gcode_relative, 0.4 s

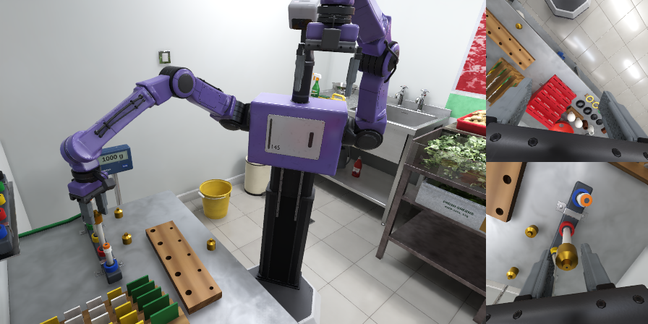R 569 -495 182, 0 0 -100, 100 -6 0, 39. L 460 74 581, 0 0 -100, 0 100 0, 94. Base. Camera 1106 76 704, -87 -23 -44, -28 96 4

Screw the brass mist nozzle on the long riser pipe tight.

T1 G91 G1 X-0.7 Y-0.2 Z-0.3 A0.0 B0.0 C46.3 S39.1
